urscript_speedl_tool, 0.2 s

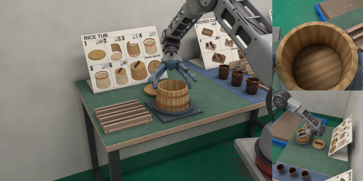R 130 446 971, -6 56 -82, -100 -1 7, 126, tips 19 -92 136, 18 92 137, -18 72 147, -18 -73 146. Camera 562, -2 44 90, 100 5 0

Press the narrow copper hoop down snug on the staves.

speedl(in_tool([0.000, 0.000, 0.000, 0.00, 0.00, 0.00]), a=5)
rq_move(0)
set_thumb([0.000, 0.000, 0.000])
set_index([0.000, 0.000, 0.000])
set_middle([0.000, -0.078, 0.015])
set_ring([0.000, 0.069, 0.013])
